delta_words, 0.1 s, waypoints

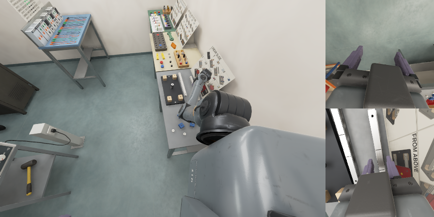R 308 767 694, -5 93 36, 99 0 13, 39. L -469 705 -243, 0 100 0, 22 0 98, 94. Base. Head -77 60. Camera 1674, 0 87 50, 100 0 0

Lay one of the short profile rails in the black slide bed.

R down 8 L right 0 B500501500 E500500
